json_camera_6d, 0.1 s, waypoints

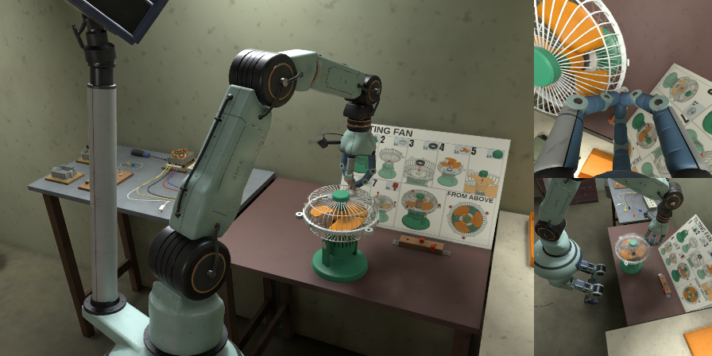R 229 16 1292, 0 93 37, 47 -32 82, 1, tips 0 -13 143, 6 -1 141, -6 -1 141. Base. Camera 797, -5 -89 -45
{"arm": {"position": [0.229, 0.016, 1.292], "rotation": [-0.881, -0.175, 0.439, 0.472, -0.321, 0.821], "gripper": 0.001, "thumb": [0.000, -0.013, 0.143], "index": [0.006, -0.001, 0.141], "middle": [-0.006, -0.001, 0.141]}, "base": [0.000, 0.000, 0.000]}

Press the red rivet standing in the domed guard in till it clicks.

{"arm": {"position": [0.229, 0.019, 1.293], "rotation": [-0.881, -0.176, 0.438, 0.472, -0.318, 0.822], "gripper": 0.010, "thumb": [0.000, -0.018, 0.145], "index": [0.010, 0.002, 0.145], "middle": [-0.010, 0.003, 0.145]}, "base": [0.000, 0.000, 0.000]}
